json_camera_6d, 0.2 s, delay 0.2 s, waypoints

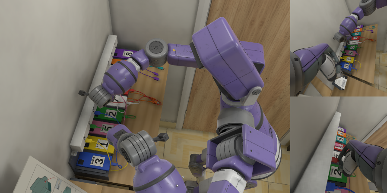R -186 24 1296, -19 54 82, 37 -73 57, 0, tips 11 41 106, 19 53 108, 6 45 63, -10 44 56. L -65 161 882, 0 58 82, 58 67 -47, 5, tips 17 -32 106, 18 -62 108, 6 -43 74, -10 -41 66. Base. Camera 2078, 0 -58 -82
{"right": {"position": [-0.186, 0.024, 1.296], "rotation": [-0.908, -0.414, 0.065, 0.373, -0.731, 0.572], "gripper": 0.000, "thumb": [0.011, 0.041, 0.106], "index": [0.019, 0.053, 0.108], "middle": [0.006, 0.045, 0.063], "ring": [-0.010, 0.044, 0.056]}, "left": {"position": [-0.065, 0.161, 0.882], "rotation": [0.816, -0.470, 0.336, 0.578, 0.668, -0.469], "gripper": 0.005, "thumb": [0.017, -0.032, 0.106], "index": [0.018, -0.062, 0.108], "middle": [0.006, -0.043, 0.074], "ring": [-0.010, -0.041, 0.066]}, "base": [0.000, 0.000, 0.000]}

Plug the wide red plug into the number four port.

{"right": {"position": [-0.191, 0.025, 1.298], "rotation": [-0.910, -0.408, 0.072, 0.373, -0.733, 0.569], "gripper": 0.000, "thumb": [0.019, 0.054, 0.098], "index": [0.022, 0.038, 0.099], "middle": [0.006, 0.045, 0.064], "ring": [-0.010, 0.043, 0.056]}, "left": {"position": [-0.071, 0.161, 0.885], "rotation": [0.809, -0.480, 0.339, 0.588, 0.658, -0.471], "gripper": 0.005, "thumb": [0.018, -0.032, 0.107], "index": [0.018, -0.062, 0.108], "middle": [0.006, -0.043, 0.073], "ring": [-0.010, -0.041, 0.066]}, "base": [0.001, 0.000, 0.001]}
